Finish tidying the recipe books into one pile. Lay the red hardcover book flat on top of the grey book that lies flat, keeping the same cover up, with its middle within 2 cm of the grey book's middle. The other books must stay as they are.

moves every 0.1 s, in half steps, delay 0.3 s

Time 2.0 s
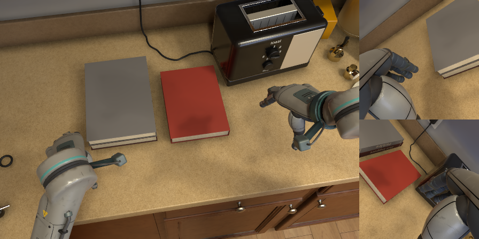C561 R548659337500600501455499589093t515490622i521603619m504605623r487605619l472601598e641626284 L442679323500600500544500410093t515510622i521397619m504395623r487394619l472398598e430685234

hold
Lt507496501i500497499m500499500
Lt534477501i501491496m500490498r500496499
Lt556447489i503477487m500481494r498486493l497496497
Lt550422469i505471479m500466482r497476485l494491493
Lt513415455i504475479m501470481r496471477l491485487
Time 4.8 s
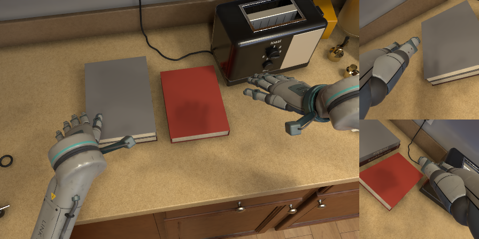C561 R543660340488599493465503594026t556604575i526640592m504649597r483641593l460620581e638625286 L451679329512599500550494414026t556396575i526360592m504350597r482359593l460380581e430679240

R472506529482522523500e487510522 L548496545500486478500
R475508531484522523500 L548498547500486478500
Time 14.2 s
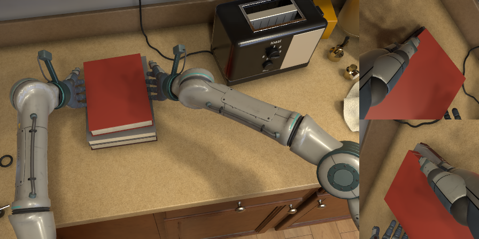C561 R463682383402513514519578560025t555604574i527640592m505648599r483641593l461620582e573652308 L445684382583534543552426458026t556396575i526360592m505351597r483359593l461381583e434671266

R525490502m500499502r500486511l500499500 L477492498m499506505r501507507
R526476500m500506494r501492507l500504496 L476478492m500504503r501505504l501495495
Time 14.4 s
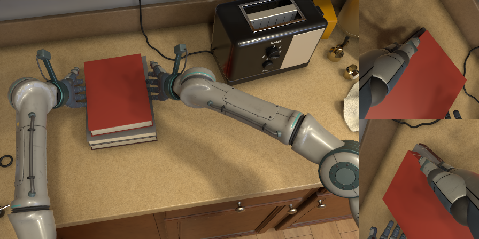C561 R464682383402513514519578559024t555604574i527640592m505646601r482638596l460617586e574652308 L444684382584535542552426458024t556396575i526360592m504354601r482362597l460384586e435670267

R524454496m500507493r501497503l500506493 L480456487m501496496r501497497l500492492
R520436485m500504496r501508493l500505494 L484434478m501491491r500491491l500493493
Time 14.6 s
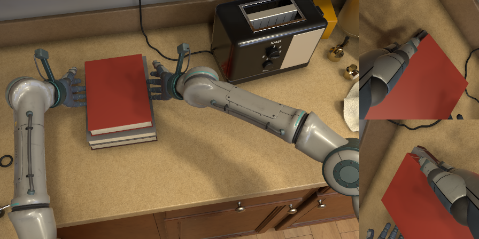C561 R466682384402514513519578560023t555604574i527640592m505642605r481632603l460614588e576651309 L442685383584536541553426457022t556396575i526360592m503359606r481368602l460388589e435670268

R515422469m500502497r501513488 L494422464m501489490r500490491e498488490
R513422457m500502497r501513488 L504424453500500500500m501492492r500492491
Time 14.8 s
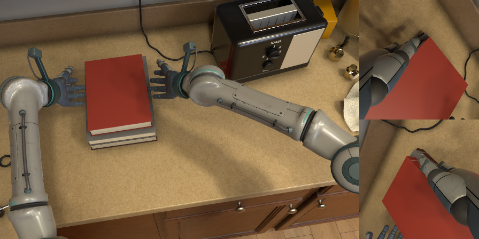C561 R469680384402512513517579559024t555604574i527640592m505644603r481624609l460615587e579648309 L440683382585534541551426457020t556396575i526360592m503362609r482372606l460387588e435669268

R510436448m500501498r500508492 L508436448r500495494l500499499
R507454454e522460476 L507452454
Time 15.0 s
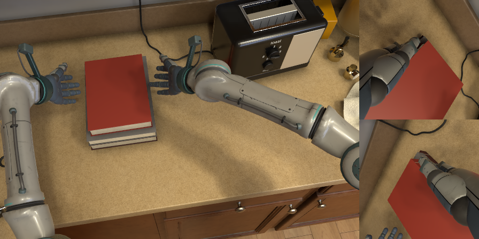C561 R471673382401511513516579559026t556604574i527640592m505649599r482627608l460619582e582644308 L438676380585534541551425457022t556396575i526360592m504358605r483367602l460381583e436667268

R505474469r500502498e518476485 L505474469r500499499
R504488485r500502498e511486492 L503488483m500499499
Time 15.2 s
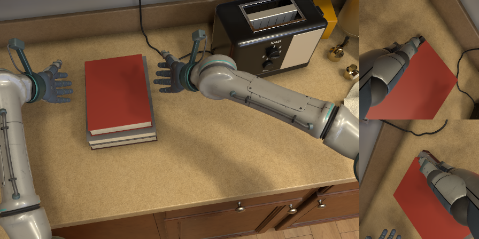C561 R473665378401511513516579559026t556604574i527640592m505650597r482636599l460620581e584639305 L438667375585534541551425457026t556396575i526360592m504351598r482361596l460380582e435667266

hold
Rr500501498
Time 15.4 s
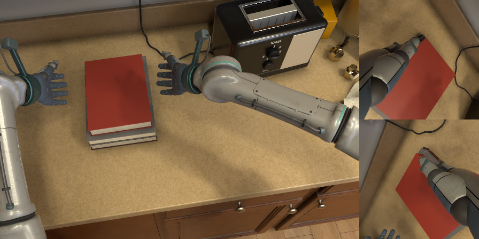C561 R473659372401511513516579559026t555604574i527640592m505650597r482640595l460620581e587634302 L439662369585534541551426457026t556396575i526360592m505350597r482359593l460380581e434666263

R500500500
hold
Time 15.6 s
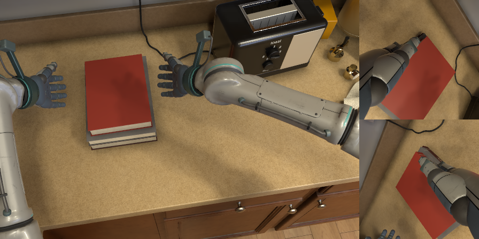C561 R474658370401511513516579559026t555604574i527640592m505650597r482640594l460620581e588632301 L439660367585534541551426457026t556396575i526360592m505350596r482359593l460380581e434666261

hold
hold
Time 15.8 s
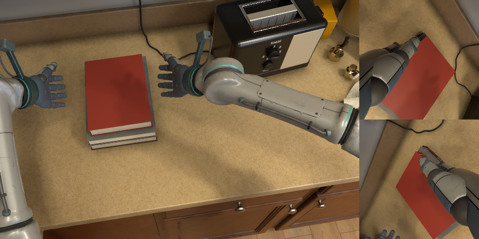C561 R474658370401511513516579559026t555604574i527640592m505650597r482641593l460620581e588632301 L439660367585534541551426457027t556396575i526360592m505349596r482359593l460380581e433666261

R500500500
hold
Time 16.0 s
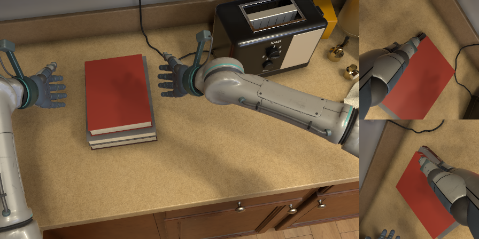C561 R474658370401511513516579559026t555604574i527640592m505650597r482642593l460620581e588632301 L439660367585534541551426457027t556396575i526360592m505349596r482359593l460380581e434666261

hold
hold
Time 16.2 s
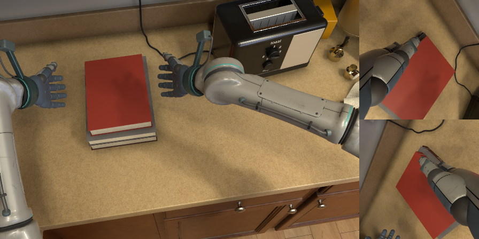C561 R474658370401511513516579559026t555604574i527640592m505650597r482642593l460620581e588632301 L439660367585534541551426457027t556396575i526360592m505349596r482359593l460380581e434666261

hold
hold
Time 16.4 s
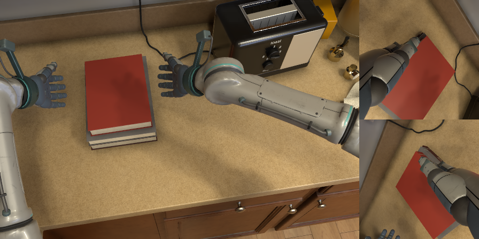C561 R474658370401511513516579559026t555604574i527640592m505650597r482642593l460620581e588632301 L439660367585534541551426457027t556396575i526360592m505349596r482359593l460380581e434666261

done
